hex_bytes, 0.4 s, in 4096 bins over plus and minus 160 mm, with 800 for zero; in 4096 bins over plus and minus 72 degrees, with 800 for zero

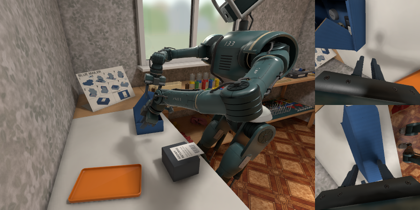R -41 307 836, -21 98 -6, 96 21 19, 56. L -83 385 667, -48 80 37, 0 42 -91, 22. Base. Camera 495, -1 40 92, 100 3 0

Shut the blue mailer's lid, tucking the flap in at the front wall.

8008008008008008007EE640735AE495F983704CCB800800800
